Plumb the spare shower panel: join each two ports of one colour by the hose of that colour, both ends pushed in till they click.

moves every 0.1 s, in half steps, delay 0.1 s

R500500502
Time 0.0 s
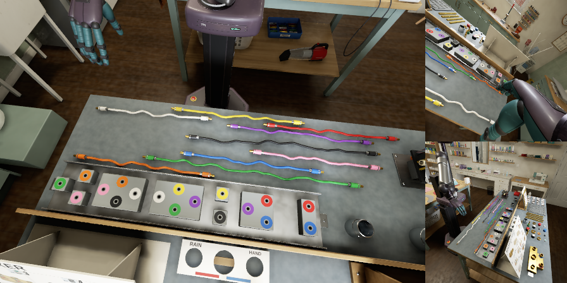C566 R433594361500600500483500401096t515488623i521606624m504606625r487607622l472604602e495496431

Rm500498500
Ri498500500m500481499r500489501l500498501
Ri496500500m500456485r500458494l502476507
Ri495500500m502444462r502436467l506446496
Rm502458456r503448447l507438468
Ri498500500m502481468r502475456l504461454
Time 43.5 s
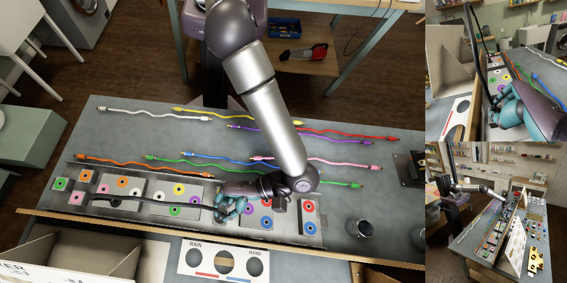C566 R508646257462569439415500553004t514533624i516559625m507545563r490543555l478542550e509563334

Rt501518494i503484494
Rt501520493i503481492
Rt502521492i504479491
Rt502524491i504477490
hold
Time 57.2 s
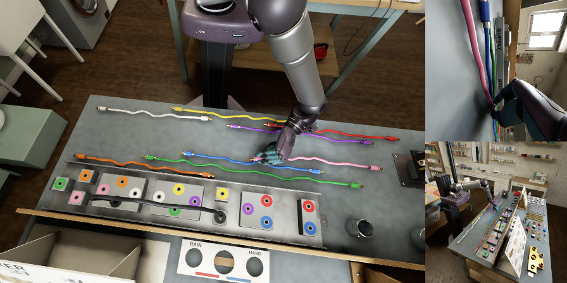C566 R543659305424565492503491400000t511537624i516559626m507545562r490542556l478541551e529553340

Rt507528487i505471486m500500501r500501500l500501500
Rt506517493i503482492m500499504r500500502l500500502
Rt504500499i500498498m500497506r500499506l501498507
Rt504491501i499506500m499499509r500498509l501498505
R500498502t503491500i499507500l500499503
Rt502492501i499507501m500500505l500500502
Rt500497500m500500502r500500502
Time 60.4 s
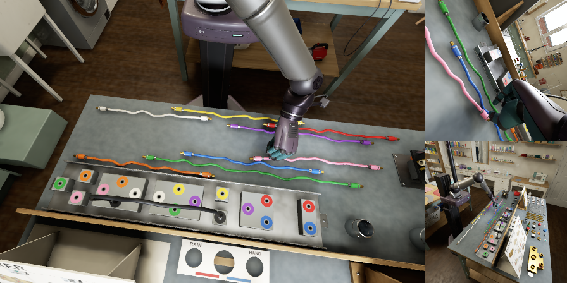C566 R550646305467594495515500401006t515531624i515562625m506544574r490540566l478539560e502533344

R527510498
R521514499
R510508500500500498500
hold
hold
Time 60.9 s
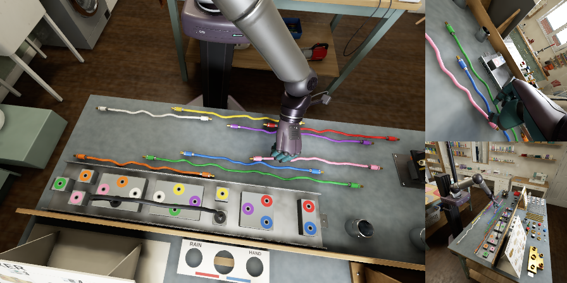C566 R555648304479598496519500402007t515530624i515563625m506544575r490540566l478539560e496534343

hold
R498516502
R498532500
R498542500
R498538500
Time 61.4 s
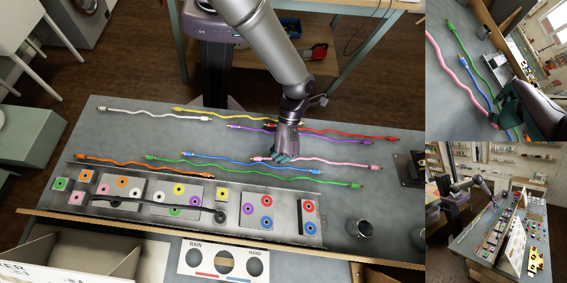C566 R554651304479598496518500402007t515530624i515563625m506544575r490540566l478539560e496535342

R498524502
hold
hold
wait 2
R498502502
R498504502
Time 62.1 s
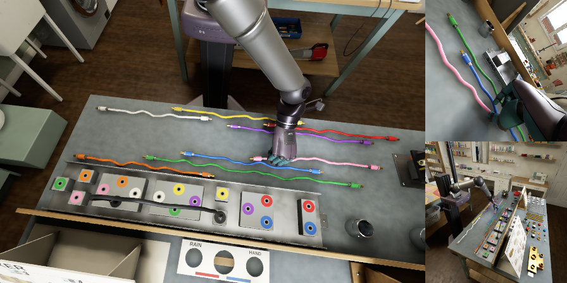C566 R554656304479598496518500402007t515530624i515563625m506544575r490540566l478539560e498539340

R498508502
R500508502
R499508504e497514495
R499508504
R497508503
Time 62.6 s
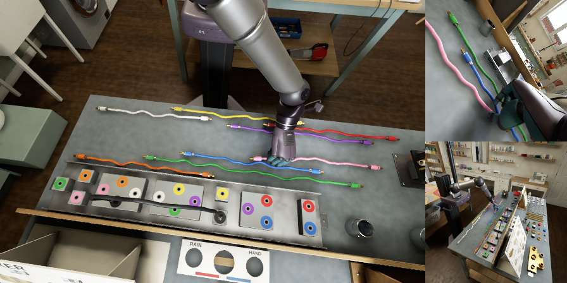C566 R554657304479598496518500402007t515530624i515563625m506544575r490540566l478539560e498541340

R498508502
R498508502
R500508502
R500508502
R498508502
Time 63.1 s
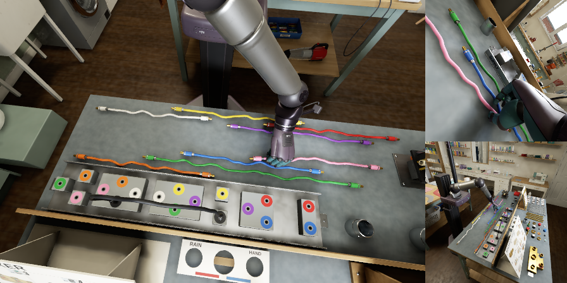C566 R554659304479598496518500402007t515530624i515563625m506544575r490540566l478539560e498543339

R498498502
hold
hold
hold
hold
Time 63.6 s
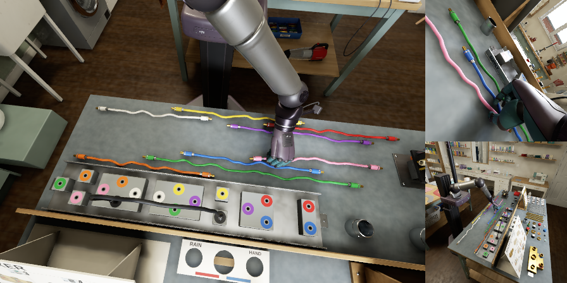C566 R554659304479598496518500402008t515530624i515562625m506544575r490540566l478539560e498543339

Ri500502500
Rt500506500i500496500
hold
hold
Rt500505500i501495500
Rt500505500i501495500
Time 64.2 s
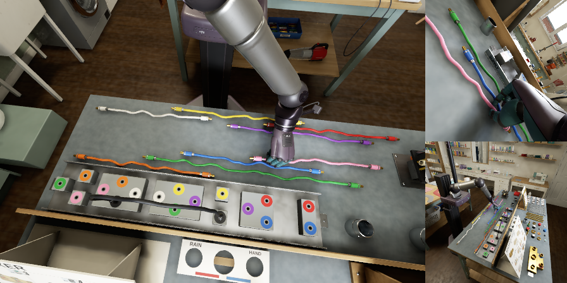C566 R554659304479598496518500402001t515535625i516559626m506544575r490540566l478539560e498543339

Rt500505500i501495500
Rt500507499i501493499
Rt500509499i501493499
Rt500508499
Rt501515495i502487495m500500499r500500499l501500499
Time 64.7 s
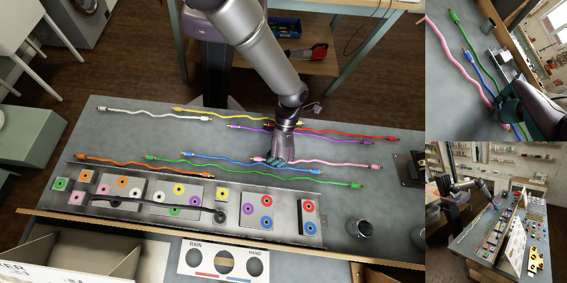C566 R554659304479598496518500402000t515537626i516557627m506544575r490540566l478539560e498543339

Rt502526490i504476490m500500497r500500497l501500497
Rt504535484i506467484
Rm500500497r500500497
Rm500500497r500500497l501500497
Rm500500497
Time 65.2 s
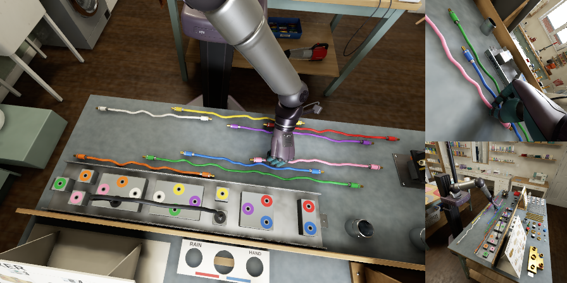C566 R554659304479598496518500402000t515537626i516556627m506544571r490540563l479539557e498543339

Rm500500497r500500497
Rm500500497r500500497l500500498
Rm500500497l500500498
Rm500500497r500501497l500501498
Rm500500497l500501498
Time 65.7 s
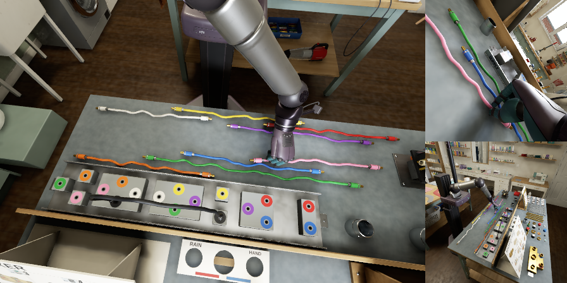C566 R554659304479598496518500402000t515537626i516555627m506544566r490540559l479539553e498543339

hold
Rm500501498r500501499l500501499
R499490504
R499470504r499501499l500501499
R499450506500508500500t503533486i505470486r499501499
R500440508500520500500t502525491i504478491m500501499
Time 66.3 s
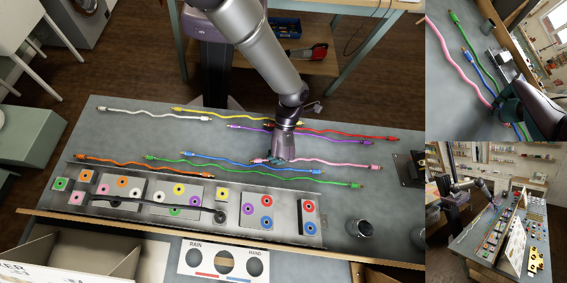C566 R554658304479598496518500402000t515537626i516555627m506545563r490541557l478541551e498541340

R502448517500532500500t502520493i503483493r500502499
R505464530500540500500
R506490536500540500500
R505518534500536500500e530528486
R502538525500526500500
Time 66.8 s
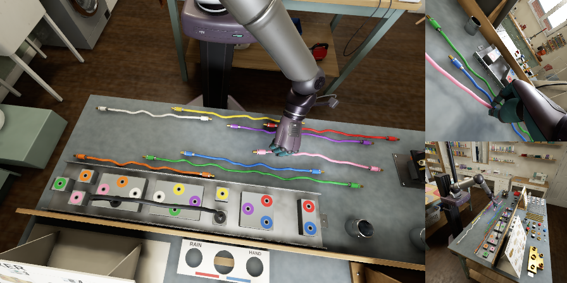C566 R555649308479598500496500400000t516538626i518556627m506546562r490543556l478542551e501535342

R501544515500516500500
R500540508
R499534504
R500526502
hold
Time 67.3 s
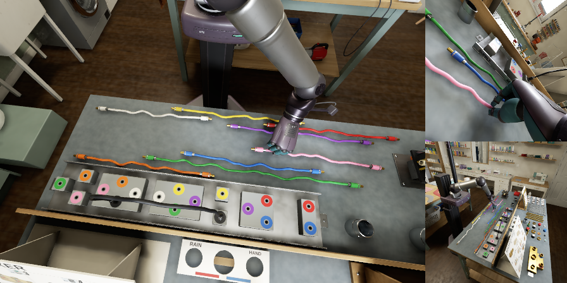C566 R556657311479598503484500401000t516538626i519556627m506546562r490543556l478542551e506543339

hold
R498500502t500521493i501480493
Rt500523492i501478492
Rt501526490i502476490
Rt500530488i501474488
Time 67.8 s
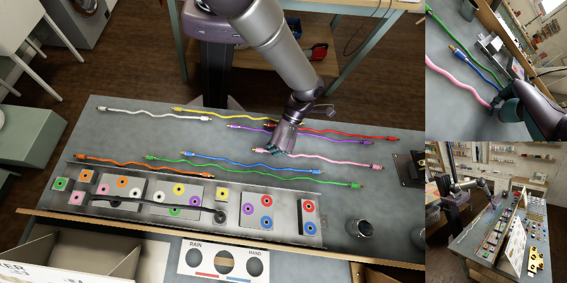C566 R556659311479598503484500401000t517536626i520554627m506546562r490543556l478542551e507544339

Rt502533486i504472486
Rt502525491i504479491
Rt502521493i503483494
hold
hold
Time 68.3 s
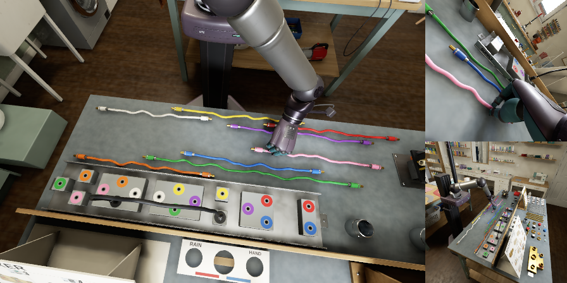C566 R556659311479598503484500401000t515537626i516555627m506546562r490543556l478542551e507544338

Rt502523493i503481493
Rt502524492i503480492
Rt501517494i501487495m500499503r500499502l500499501
Rt499502497i498501498m500499506r500499504l501498505
Rt500490498i498511499m500499508r500496507
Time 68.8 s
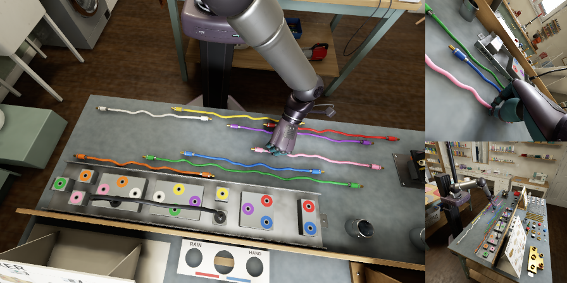C566 R556659311479598503484500401000t515537626i517555627m506545563r490543556l478541551e507544338

Rt500487498i499513498m500499509r500498505l501499507
Rt501487499i499513499
Rt500494500i499506500r500500502l500500504
Rr500500502
Ri500499500r500500502
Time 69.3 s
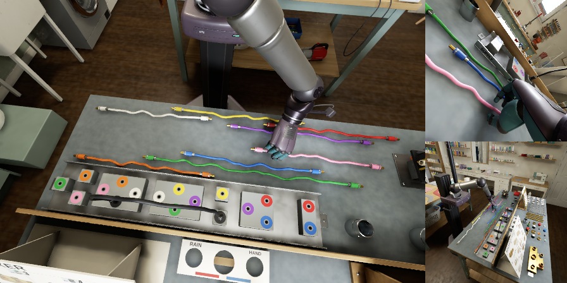C566 R556659311479598503484500401017t515525624i515569625m506544574r490540563l479539559e507545338

Rt500501500i500499500r500500502
R498496502r500500502
R497480503
R495460503
R489446504502498511500
R483448504505498524500
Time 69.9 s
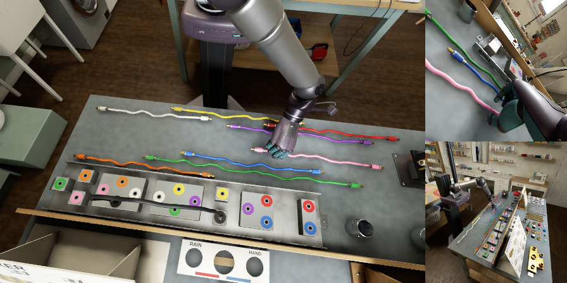C566 R555655311479598503484500401016t515525624i515569625m506544574r490540566l479539560e506542339

R483460504507498541500
R487474503509496551500t500503500i500497500
R489484504509496560500t501506499i501494499r500500499l500500499
R488490506508496561500t500502500i500497500r499500500l501500500e580536498
R482492506507496557500t500508498i501492498m500500499r500500499l500500499e572536500
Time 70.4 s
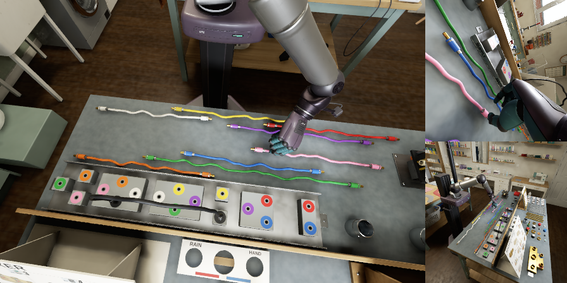C566 R551648312448585507487500401011t515529624i515565625m506544574r490540566l478539559e515539342

R478496505507496551500t500499501i500501501m500500501r500500501l500499500
R476508505503498533500t501508498i501492498m500500499r500500499l500500499
R478520505t500496501i499504501m500500501r500500501l501500500
R483520502
Rl500500501
